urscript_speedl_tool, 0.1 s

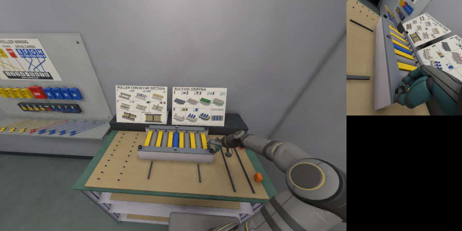R 235 595 438, -5 100 0, -66 -4 75, 15, tips 12 25 104, 18 52 105, 4 54 104. Base. Camera 715, 0 60 80, 100 0 0

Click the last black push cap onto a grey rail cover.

speedl(in_tool([-0.002, 0.002, 0.002, 0.00, 0.00, 0.00]), a=5)
rq_move(252)
set_thumb([0.000, 0.000, 0.000])
set_index([0.000, 0.000, 0.000])
set_middle([0.000, 0.000, 0.000])
set_base([0.000, 0.000, 0.00])
